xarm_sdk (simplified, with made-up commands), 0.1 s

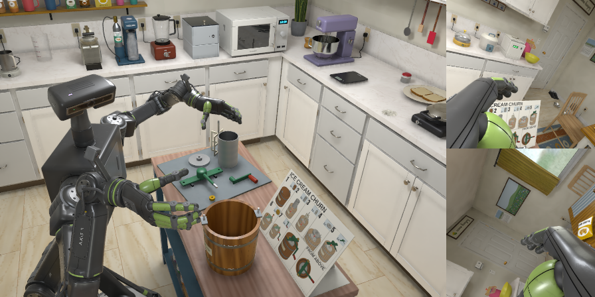R 408 -437 1455, 95 26 15, 27 -96 -4, 96, tips 15 -12 123, 21 106 124, 4 106 125, -13 107 122, -28 104 102. L 461 152 1289, 30 -85 -43, -95 -27 -13, 96, tips 15 18 119, 21 -113 120, 4 -114 120, -13 -117 116, -28 -114 95. Base. Camera 489 -1047 1946, -1 84 -54, 100 3 1
right.set_servo_cartesian([408.1, -436.7, 1454.6, -15.9, -81.2, -148.8])
right.set_gripper_position(850)
right.move_thumb(14.9, -12.0, 123.1)
right.move_index(21.1, 105.6, 124.2)
right.move_middle(3.9, 106.3, 125.3)
right.move_ring(-12.5, 106.7, 121.6)
right.move_little(-28.2, 104.4, 102.2)
left.set_servo_cartesian([461.2, 151.7, 1288.6, -162.5, -63.4, -89.7])
left.set_gripper_position(850)
left.move_thumb(15.0, 18.2, 119.3)
left.move_index(20.9, -113.0, 119.7)
left.move_middle(3.9, -114.1, 119.9)
left.move_ring(-12.6, -117.3, 115.8)
left.move_little(-28.5, -114.2, 95.1)
base.move(0.0, 0.0, 0.0)

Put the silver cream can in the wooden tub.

right.set_servo_cartesian([408.1, -436.8, 1454.6, -15.8, -81.1, -148.9])
left.set_servo_cartesian([464.3, 199.5, 1261.4, -164.8, -56.2, -89.6])
left.move_thumb(15.0, 23.1, 117.7)
left.move_index(20.9, -115.5, 118.7)
left.move_middle(3.9, -116.2, 119.6)
left.move_ring(-12.7, -117.3, 115.9)
left.move_little(-28.1, -114.5, 94.8)
